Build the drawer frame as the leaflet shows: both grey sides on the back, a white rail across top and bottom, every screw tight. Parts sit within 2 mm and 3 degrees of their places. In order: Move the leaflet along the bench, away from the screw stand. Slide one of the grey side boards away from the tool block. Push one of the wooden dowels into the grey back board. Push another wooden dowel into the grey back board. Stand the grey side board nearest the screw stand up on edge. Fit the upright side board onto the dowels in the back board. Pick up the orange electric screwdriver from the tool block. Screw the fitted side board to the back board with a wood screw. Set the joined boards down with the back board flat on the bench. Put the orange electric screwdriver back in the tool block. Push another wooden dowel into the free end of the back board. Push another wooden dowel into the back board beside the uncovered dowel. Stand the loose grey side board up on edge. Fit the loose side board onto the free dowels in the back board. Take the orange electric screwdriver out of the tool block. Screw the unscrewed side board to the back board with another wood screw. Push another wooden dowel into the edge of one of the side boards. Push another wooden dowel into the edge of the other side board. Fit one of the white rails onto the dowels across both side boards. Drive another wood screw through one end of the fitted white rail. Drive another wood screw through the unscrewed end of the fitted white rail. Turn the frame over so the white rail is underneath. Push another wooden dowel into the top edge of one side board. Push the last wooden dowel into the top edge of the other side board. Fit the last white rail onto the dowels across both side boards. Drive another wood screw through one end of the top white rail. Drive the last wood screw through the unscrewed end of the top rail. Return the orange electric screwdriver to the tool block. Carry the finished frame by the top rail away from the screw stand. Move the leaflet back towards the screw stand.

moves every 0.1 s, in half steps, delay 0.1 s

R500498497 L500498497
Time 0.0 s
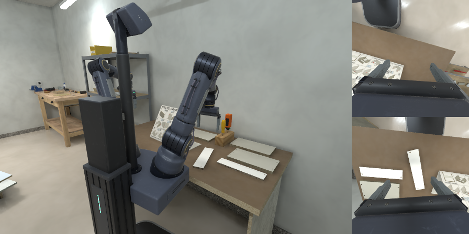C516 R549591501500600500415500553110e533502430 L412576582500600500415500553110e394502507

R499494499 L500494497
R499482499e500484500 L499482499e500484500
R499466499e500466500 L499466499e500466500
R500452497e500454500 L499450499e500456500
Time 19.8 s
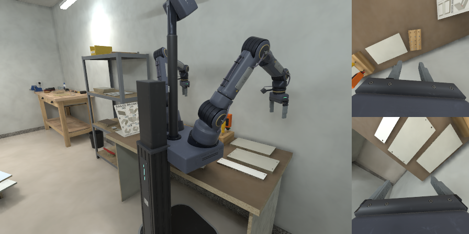C516 R652575506511599505492496600110e589484456 L521565647504599513465489593045e477483577

R488594580498484504500
R488598585498484505500
R489596583498484504500
R487596582498484504500
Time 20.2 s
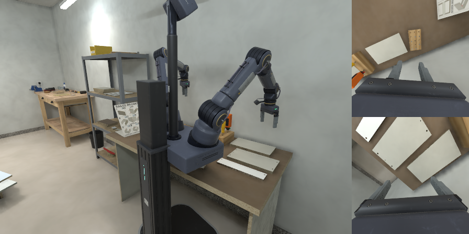C516 R650596524507600503480498598110e600493471 L521565647504599513465489593045e477483577

R487594582498484504500
R487596582498484504500
R490596581498484504500
R491592579498486504500
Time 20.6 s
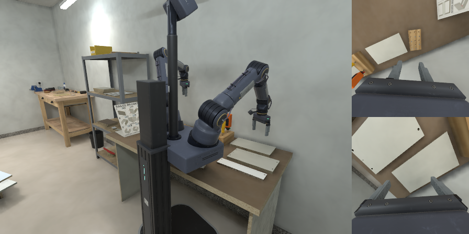C516 R647617542503600502469499595110e607508488 L521565647504599513465489593045e476483577

R489584572499486502500
R491564555499490502500
R494544537499492502500
R499520517
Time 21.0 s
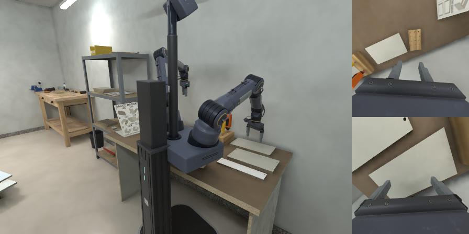C516 R645633556500600500461500592110e610526502 L521565647504599513465489593045e476483577

hold
hold
hold
hold
hold
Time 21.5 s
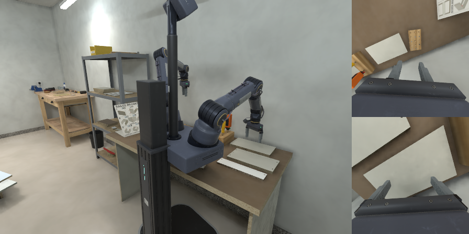C516 R645635557500600500459500591110e610530504 L521565647504599513465489593045e476483577

hold
R502498496
hold
hold
R499498497
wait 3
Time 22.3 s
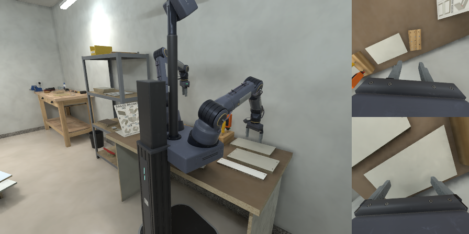C516 R645635557500600500459500591110e610530504 L521565647504599513465489593045e476483577

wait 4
L500496496
hold
hold
hold
R499518497
R497538497
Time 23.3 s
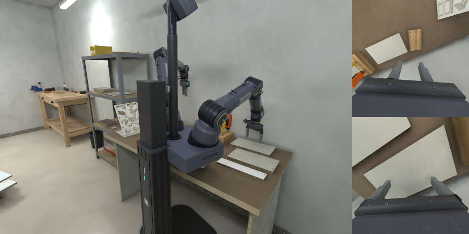C516 R645635557500600500459500591110e610530504 L521565647504599513465489593045e476483577

R497548497
R498542499
R496536498
R499526497500500500500
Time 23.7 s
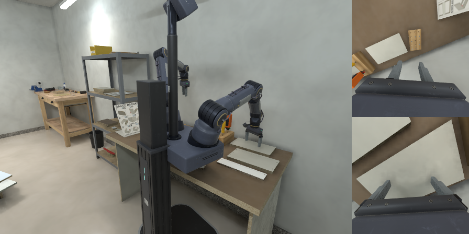C516 R645644557500600500459500591110e611536506 L521565647504599513465489593045e476483577

R497520497
R501518492
R516520474500502500500
R533520451
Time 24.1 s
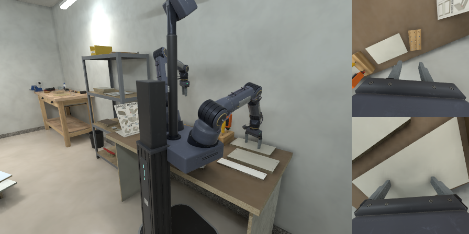C516 R645646557500600500460500591110e611538507 L521565647504599513465489593045e476483577

R540520437 L503498497
R531520446499502502500
R517520466
R505520480
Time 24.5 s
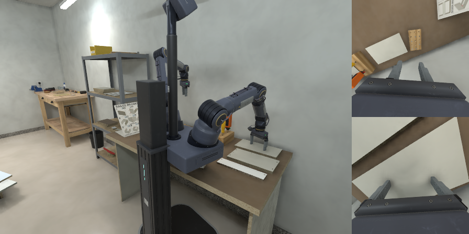C516 R652646548500600500461500592110e615538501 L521565647504599513465489593045e477483577

R499520487
hold
hold
hold
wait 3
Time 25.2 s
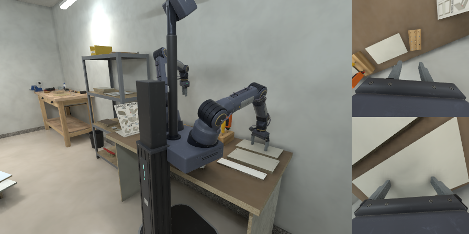C516 R653646548500600500461500592110e615538500 L521565647504599513465490593045e477483577

hold
L502496496
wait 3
R500496489 L501528503499500502477
R500468491500502500500e502476486 L503562508497500501500
R500434491503504499500 L502598514495500502500
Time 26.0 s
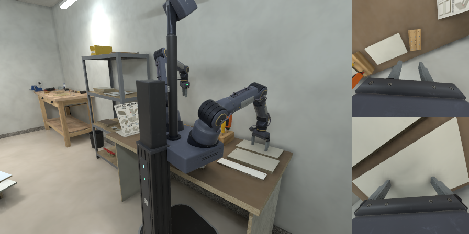C516 R653646546500600500461500592110e615537500 L522569647503599512465490593045e477483578

R496412479503508497500 L500618520495500502500
R496400456502514496500 L500634520493500501500
R497396437502520496500 L502638521493500501500
R498396427502522496500 L504632521495500502500
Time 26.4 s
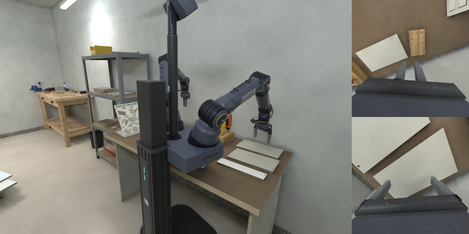C516 R653627541502600501468499595110e614522493 L522595652502600507465495593022e483492591

R499396425502522496500 L502632521495500502500
R498398427502522496500 L502628521495500502500
R500396423502522495500 L502626521495500502500
R499394425504522495500 L502598516497500503500
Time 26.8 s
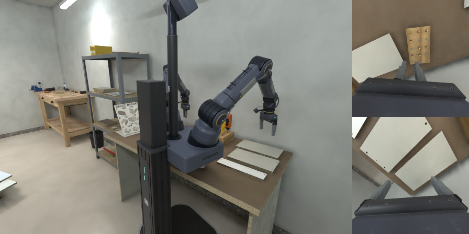C516 R653606525506600503484498599110e607503480 L523623657500600502465499594022e490508606

R498396427503522497500 L502564510497500501500
R499398425503522497500 L500528504
R498398427503522497500 L500508500
R497402429502520496500
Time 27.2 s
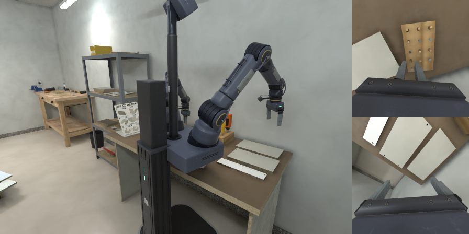C516 R653584510510599505500495600110e596489464 L523635659500600499465500594022e493520613

R499408434502518496500
R499432449503514497500
R500454465503512499500
R499478482
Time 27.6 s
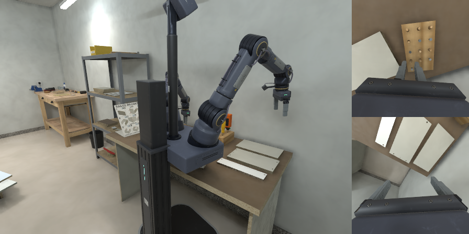C516 R652567498513599506512493599110e585482453 L523635659500600500465500594022e493520613

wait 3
R499498497
hold
L498498499
L497498501
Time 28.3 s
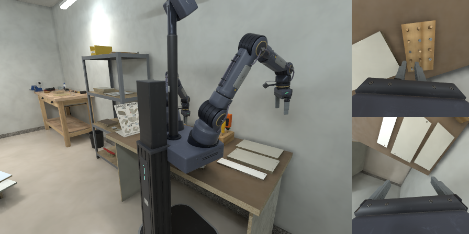C516 R653565497513599505514493599110e584481452 L523635659500600500465500594022e494520613

hold
hold
L499500497
hold
hold
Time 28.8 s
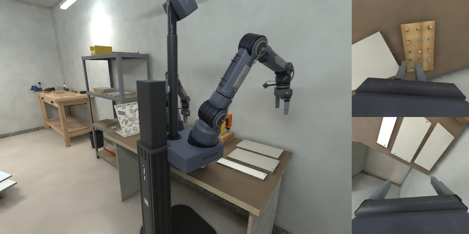C516 R653565497513599505514493599110e584481452 L523635659500600500465500594022e493520613

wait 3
L500514500
L500528500
L500536500
L501530498
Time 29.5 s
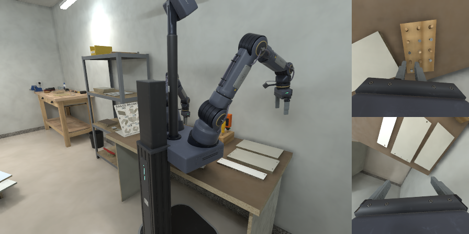C516 R653565497513599505514493599110e584481452 L523638659500600500465500594022e494522614

L499516497
L499504497
hold
L499498497501500498478
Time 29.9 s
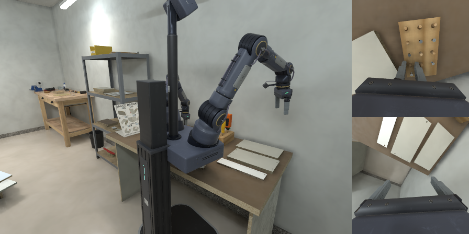C516 R653565497513599505514493599110e584481452 L523642659500600500465500594022e495525615

hold
hold
hold
hold
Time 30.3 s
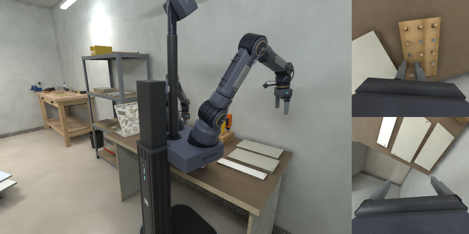C516 R653565497513599505514493599110e584481452 L523642659500600500465500594020e494525615

hold
hold
hold
L501468498
L502440495
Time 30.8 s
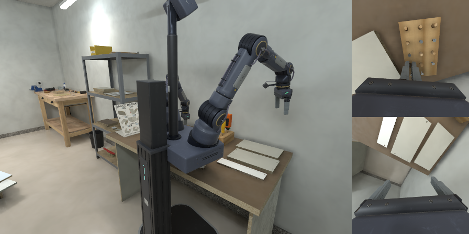C516 R653565497513599505514493599110e584481452 L523642659500600500465500594006e494525615

L513426471
L527432440
L546444409
L555462389e523444458
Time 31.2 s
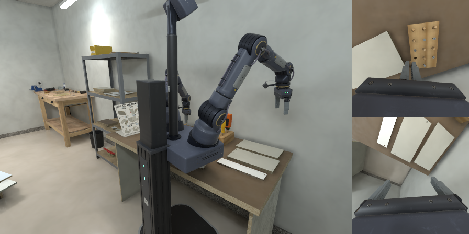C516 R653565497513599505514493599110e584481452 L526629653501600500465500594006e494513609

L559474378
L559482378
L559486378
L560490376
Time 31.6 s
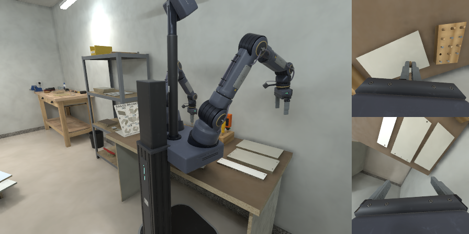C516 R653565497513599505514493599110e584482452 L539623629500600501465500594006e500502600

L559494373
L558496377
L561498374
L559502378
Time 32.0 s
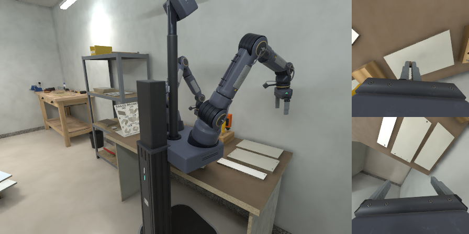C516 R653565497513599505514493599110e584482452 L552622603500600500465500594006e512496590

L560506376
L559508378
L558510375
L558512377
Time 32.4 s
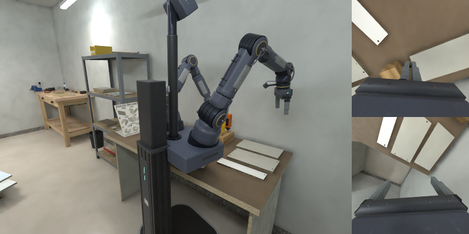C516 R653565497513599505514493599110e584482452 L565623577500600501465499594006e528495577

L559516379
L559520378e565528428
L558526381
L555534382
